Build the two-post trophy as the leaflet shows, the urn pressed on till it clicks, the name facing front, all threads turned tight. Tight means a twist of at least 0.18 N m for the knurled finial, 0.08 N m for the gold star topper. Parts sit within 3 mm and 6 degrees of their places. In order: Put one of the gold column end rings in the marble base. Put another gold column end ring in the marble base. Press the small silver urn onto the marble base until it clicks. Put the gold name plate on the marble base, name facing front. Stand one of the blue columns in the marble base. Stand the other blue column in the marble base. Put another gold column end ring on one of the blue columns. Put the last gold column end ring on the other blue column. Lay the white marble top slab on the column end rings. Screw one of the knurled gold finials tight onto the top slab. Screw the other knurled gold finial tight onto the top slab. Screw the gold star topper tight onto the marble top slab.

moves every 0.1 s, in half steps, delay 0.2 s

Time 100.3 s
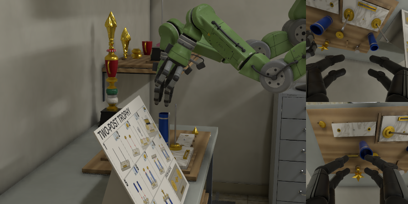C510 R508579672492600503482501402037t518473646i518526647m482526647r482474647e589533674 L506556624452588498506501400054t518535634i518465634m482466634r482535634e593543593

R477500462496494492500 L494482392498490496500
R488500478498496494500 L494484392498490496500
R496498492 L494484392498490498500
L494484394500492498500
L494484394500492496500
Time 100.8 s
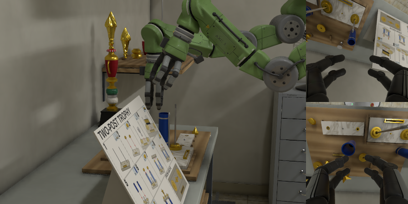C510 R502579663501600501487501401037t518473646i518526647m482526647r482474647e578526670 L504551595455589494515501401054t518535634i518465634m482466634r482535634e593541585

L494484394498490496500
L492484394498490498500
L494484392500490498500
L494484394500490496500
L494482396498492498500
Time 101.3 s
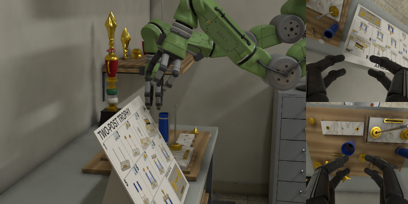C510 R502579663500600500487500401037t518473646i518526647m482526647r482474647e579526670 L502547566458590491522501403054t518535634i518465634m482466634r482535634e589538577

L494482400498492498500
L497486410500492498500
L497488422500492498500
L499490438
Re498500500 L499490452498496500500e490482482
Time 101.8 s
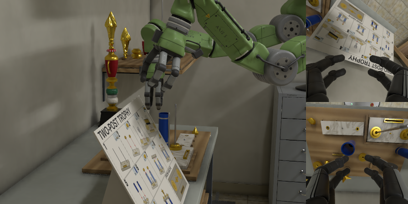C510 R502579663500600500487501401037t518473646i518526647m482526647r482474647e579526671 L500544541461592489529501404054t518535634i518465634m482466634r482535634e582533567

L502492472498496500500
hold
R504500502
L502498502
hold
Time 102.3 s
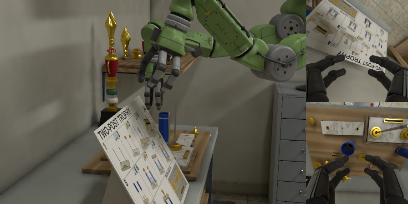C510 R502579663500600501487501401037t518473646i518526647m482526647r482474647e579526671 L499543534462592488531501405054t518535634i518465634m482466634r482535634e581531565

B502503500
B508512500
B516525499
B523536499
B528544499
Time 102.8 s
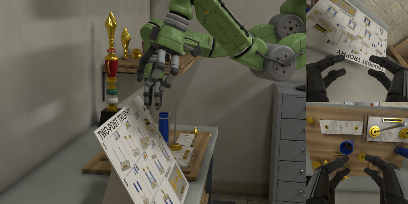C510 R498579659500600500486500401037t518473646i518526647m482526647r482474647e574526666 L494541530461591487531500405054t518535634i518465634m482466634r482535634e576531560

B531550499
B533552499
B532549499
B528544499
B523536499
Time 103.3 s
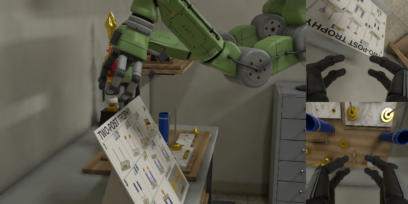C510 R477580637501600501486501401037t518473646i518526647m482526647r482474647e554526645 L473543507462592488531501405054t518535634i518465634m482466634r482535634e555531539

B517527499
B509515499
hold
hold
hold
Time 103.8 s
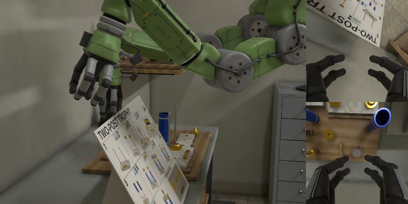C510 R467580627501600501486501401037t518473646i518526647m482526647r482474647e544527635 L463543498462592488530501405054t518535634i518465634m482466634r482535634e546531529

hold
hold
hold
hold
hold
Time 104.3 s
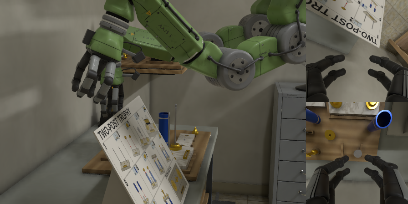C510 R467580628500600501486501401037t518473646i518526647m482526647r482474647e544526635 L463543498462592488530500405054t518535634i518465634m482466634r482535634e545531529

hold
hold
R502518502
R500538500
R500550500
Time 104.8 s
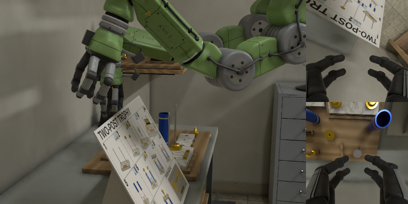C510 R468582628500600501486501401037t518473646i518526647m482526647r482474647e544527635 L464543499461591488530500405054t518535634i518465634m482466634r482535634e545531529

R500552500
R502546502498500502500
R504534502
R504518502
hold
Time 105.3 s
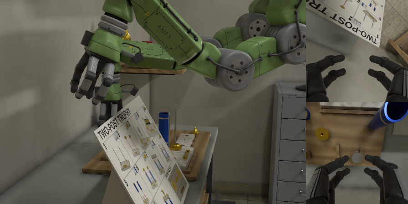C510 R467593628500600500486500401037t518473646i518526647m482526647r482474647e544530635 L463543498462592488530500405054t518535634i518465634m482466634r482535634e545531529

hold
hold
hold
R504512502
R504528502
R502534500
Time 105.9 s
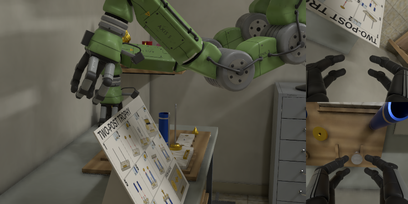C510 R467595628500600500486500401037t518473646i518526647m482526647r482474647e545531635 L463543498462592488530500405054t518535634i518465634m482466634r482535634e545531529

R502532500
R502528500
R502520502
R504510502
hold
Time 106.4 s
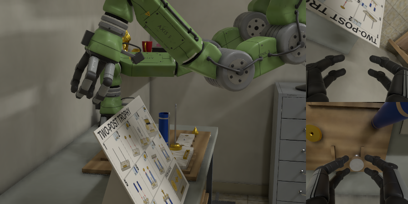C510 R467604628500600500486500401037t518473646i518526647m482526647r482474647e544532635 L463543498462592488530500405054t518535634i518465634m482466634r482535634e545531529

hold
hold
Rt500505500i500494500m500494500r500506500
Rt500511500i500488500m500489500r500511500
Rt500511500i500488500m500488500r500512500
Rt500511500i500489500m500489500r500511500
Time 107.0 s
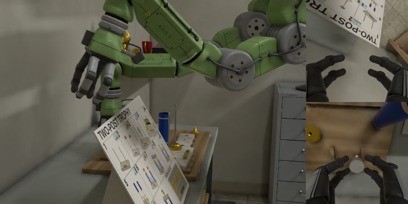C510 R468604628500600500486500401028t518478646i518522647m482522647r482478647e544532635 L463543498462592488530500405054t518535634i518465634m482466634r482535634e545531529

Rt500506498i500489496m500489496r500511496
Rt500515493i500477489m500477489r500523489
Rt500523487i500466479m500466479r500534479
Rt500521489i500471483m500471483r500530483
Ri500471484m500471484r500530483
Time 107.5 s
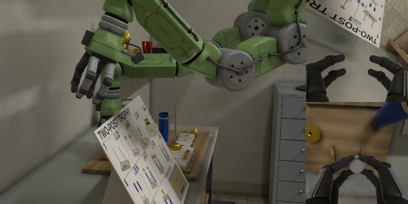C510 R468604628500600500486500401009t518487645i518512645m482512645r482487646e544532635 L463543498462592488530500405054t518535634i518465634m482466634r482535634e545531529

Ri500471483m500471483r500531482
Rt499521489i500470482m500470482
Rr500532481
hold
R502490500
R502474500
R506462502
R516456500
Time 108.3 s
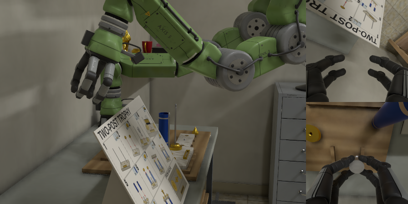C510 R468602628500600500486500401008t519488645i518511645m482511645r482488645e545532635 L463543498462592488530500405054t518535634i518465634m482466634r482535634e545531529

R532460499
R550462497
R570464496
R582460494500502498500
R588458494
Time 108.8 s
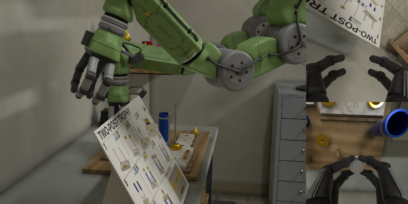C510 R477591627499600500486500401007t519488645i518511645m482511645r482488645e555536635 L463543498462592488530500405054t518535634i518465634m482466634r482535634e545531529

R592456494500502498500
R594458492500504498500
R596462492
R594478494502502496500
R588502494502504496500i500470483m500470483r500531482
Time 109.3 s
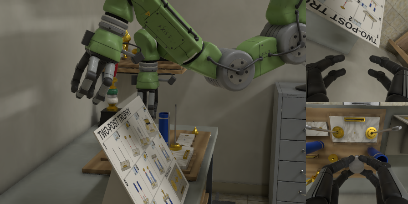C510 R504579624498600500483499401007t519488645i518511645m482511645r482488645e575540636 L463543498462592488530500405054t518535634i518465634m482466634r482535634e545531529

R570528494
R542548497500502498500
R518554500
R506546502
R504530502
